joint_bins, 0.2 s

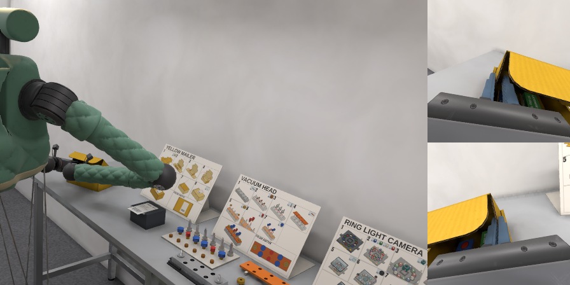R joints 51 32 -101 121 -34 -96 102, 623 -17 957, 98 -4 -19, -5 -100 -5, 2. L joints 52 50 -103 127 -36 -87 108, 622 171 957, 98 4 -19, 5 -100 5, 16. Torso joints 850. Base. Camera -1049 -1395 1704, 88 40 -25, 43 -89 11

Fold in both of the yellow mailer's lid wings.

128 128 128 128 128 128 128 0 125 130 128 133 125 124 126 37 128 128 128 128
